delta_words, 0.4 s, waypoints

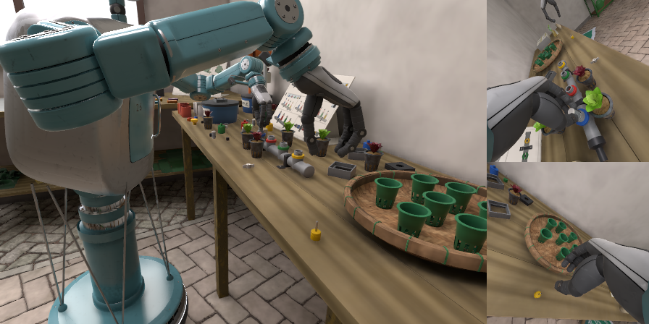R 146 145 475, 0 100 0, 100 0 -1, 30, tips 15 24 125, 24 69 125, 6 69 125. L 66 226 1041, 0 100 0, -48 0 88, 7, tips 15 -35 124, 24 -58 125, 6 -57 125. Base. Camera 1078, 0 34 94, 100 -1 0

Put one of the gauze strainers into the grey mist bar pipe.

R right 0 close 1t500500501i500500500m500499500 L down 14 tipaway 0 open 4t500501500i500499500m500499500
